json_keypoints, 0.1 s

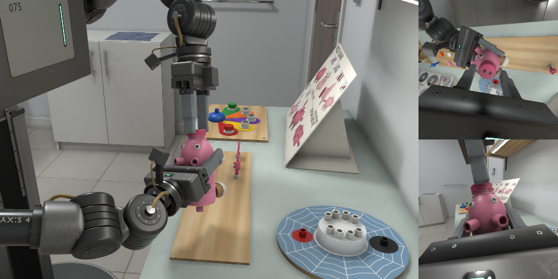R 556 -73 940, 14 97 17, 96 -18 23, 65. L 543 -69 998, 17 -32 -93, 6 95 -32, 54. Camera 832 -777 1305, -32 86 -40, 94 35 1
{"right": {"points": [539.2, -189.6, 919.0, 515.6, -65.0, 930.0, 596.6, -80.2, 949.3]}, "left": {"points": [522.5, -30.0, 1109.4, 545.2, -33.8, 986.0, 540.9, -103.5, 1009.3]}}

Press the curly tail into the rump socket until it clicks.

{"right": {"points": [538.7, -189.3, 919.0, 519.9, -65.6, 931.0, 591.7, -79.0, 948.2]}, "left": {"points": [520.7, -10.8, 1121.0, 539.7, -22.4, 999.9, 544.4, -74.6, 1018.4]}}
